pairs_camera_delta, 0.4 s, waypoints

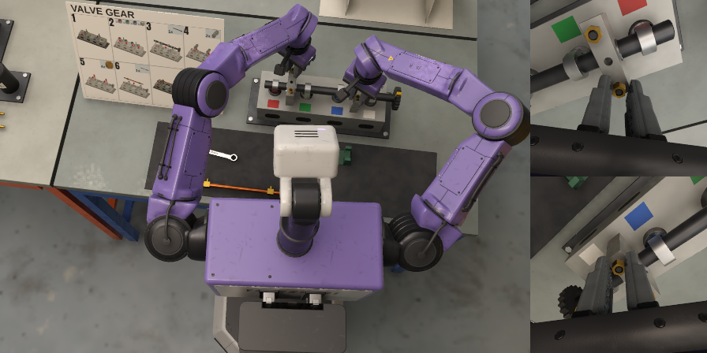R 248 -214 1427, 0 31 95, -81 -55 18, 19. L 77 -292 1451, 0 31 95, -78 -60 19, 20. Base. Camera 1448, 0 -31 -95

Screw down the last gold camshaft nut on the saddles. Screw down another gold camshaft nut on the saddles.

R: position x=+0 y=+0 z=+0 rotation rx=+0.0 ry=-2.1 rz=-6.4 grip=-13 | L: position x=-1 y=+0 z=+0 rotation rx=+0.1 ry=-2.0 rz=-6.0 grip=-14 | base forward=+0 left=+0 turn_left=+0.0
